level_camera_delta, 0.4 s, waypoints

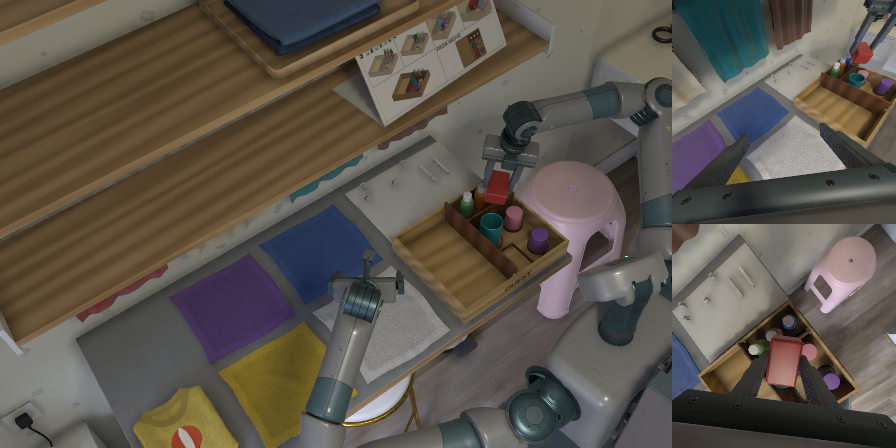R 305 1416 1249, -10 99 13, 97 13 -20, 54. L -40 1358 937, 4 70 72, 100 0 -6, 128. Base. Camera 1588, -7 78 63, 100 8 0

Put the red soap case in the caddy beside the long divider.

R523517424493444488497 L500500500500500500500 B500500500
